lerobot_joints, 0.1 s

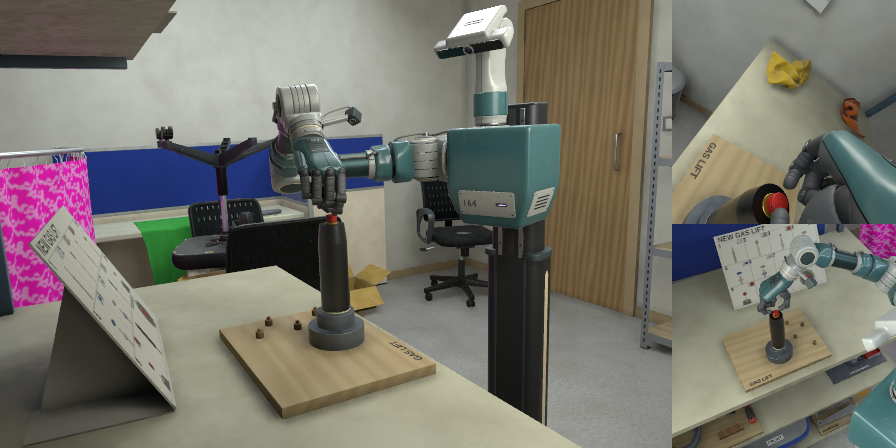R joints 86 41 -62 99 95 -79 -7, 533 -41 242, 0 0 -100, 42 91 0, 10, tips 18 29 106, 18 64 108, 6 44 74, -10 41 63, -22 40 58. Torso joints 659. Camera 1146 587 384, -70 -70 -17, -70 71 -5
{"j1.pos": 85.8, "j2.pos": 40.6, "j3.pos": -61.6, "j4.pos": 99.2, "j5.pos": 95.2, "j6.pos": -79.2, "j7.pos": -6.5, "grip.pos": 10, "thumb_x.pos": 17.5, "thumb_y.pos": 29.3, "thumb_z.pos": 106.3, "index_x.pos": 17.7, "index_y.pos": 64.2, "index_z.pos": 107.8, "middle_x.pos": 6.3, "middle_y.pos": 43.6, "middle_z.pos": 74.0, "ring_x.pos": -9.9, "ring_y.pos": 40.8, "ring_z.pos": 63.3, "little_x.pos": -21.7, "little_y.pos": 39.6, "little_z.pos": 58.0, "t1.pos": 658.7}

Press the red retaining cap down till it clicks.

{"j1.pos": 85.8, "j2.pos": 40.6, "j3.pos": -61.6, "j4.pos": 99.2, "j5.pos": 95.2, "j6.pos": -79.2, "j7.pos": -6.5, "grip.pos": 9, "thumb_x.pos": 17.5, "thumb_y.pos": 31.8, "thumb_z.pos": 106.3, "index_x.pos": 17.7, "index_y.pos": 61.7, "index_z.pos": 107.8, "middle_x.pos": 6.3, "middle_y.pos": 43.8, "middle_z.pos": 73.9, "ring_x.pos": -9.9, "ring_y.pos": 40.8, "ring_z.pos": 65.3, "little_x.pos": -21.2, "little_y.pos": 39.1, "little_z.pos": 59.1, "t1.pos": 658.6}
